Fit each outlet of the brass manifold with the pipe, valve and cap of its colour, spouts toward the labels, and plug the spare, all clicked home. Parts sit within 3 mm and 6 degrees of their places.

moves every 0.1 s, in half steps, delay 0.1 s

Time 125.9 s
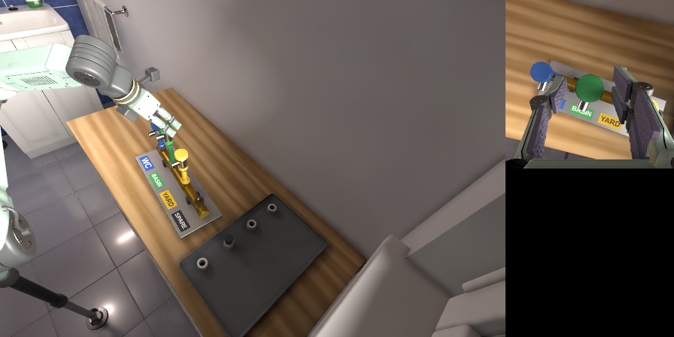C549 R451615384528587541583500444056e349593371

R471478436500504500500
R480486423499508502500
R504510417498516504500
R525536414496522503500
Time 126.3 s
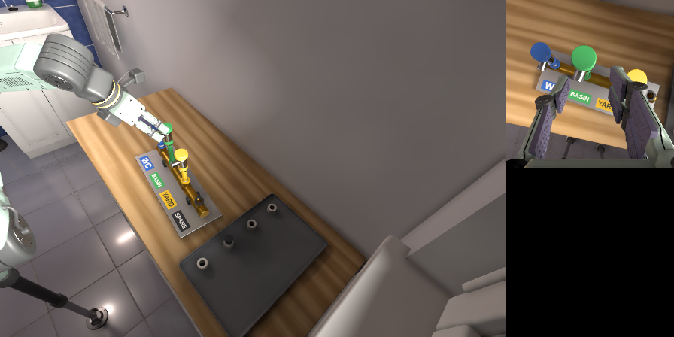C549 R446610372530586541581500441046e346590368

R541548413496524503500e542506528
R547550419496526503500e555502528
R557552421497528501500
R563552428497528501500
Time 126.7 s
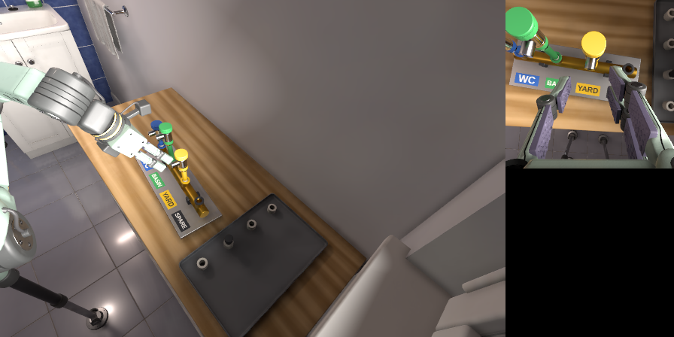C549 R453619354534588534569501428047e354590372

R571550439496526503500
R579552445496528503500
R585550455497528501500
R587546461497526501500
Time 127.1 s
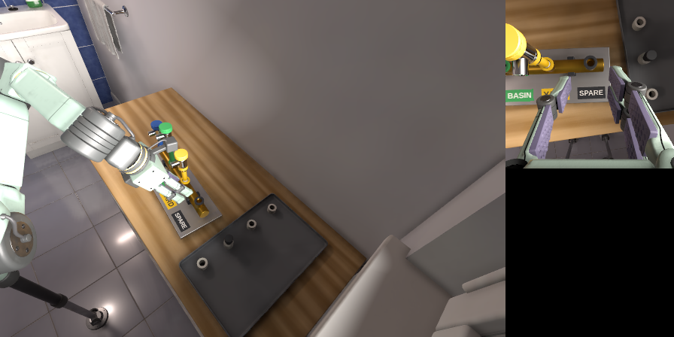C549 R468631340539589525553501415046e372588377

R585544464497524501500
R586546462499524502500e596518510
R581544458500520500500
R573540456498514499500
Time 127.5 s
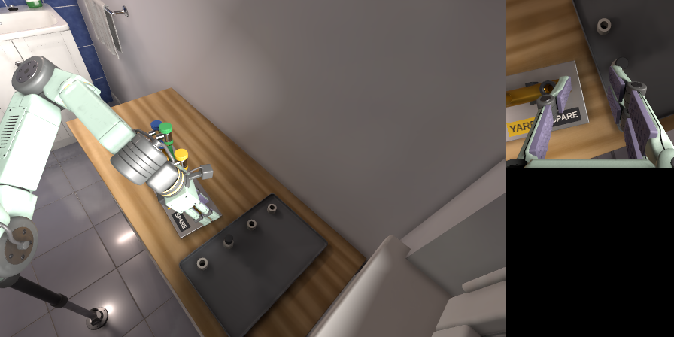C549 R487641332541590516537500407046e393589380

R555530462498508499500
R539522470501504498500
R521512484501502498500
hold
